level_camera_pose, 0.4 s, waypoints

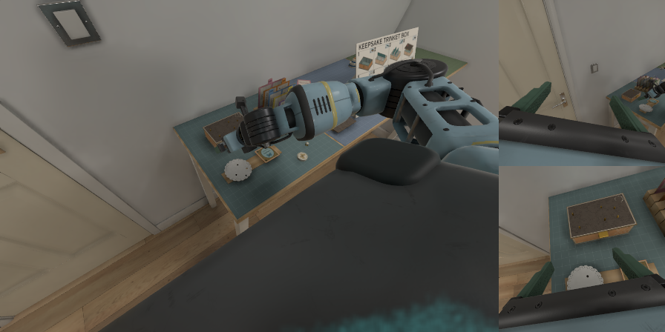R -53 419 419, -39 75 53, 80 0 59, 110. L -492 -18 -121, -9 7 99, 92 39 6, 110. Base. Head -34 53. Camera 533, 0 80 61, 100 0 0
R487605355461575553580500559110 L377496220491507599592539506110 B500500500 E500500

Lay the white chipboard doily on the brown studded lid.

R492614333486576563598500522110 L377495220
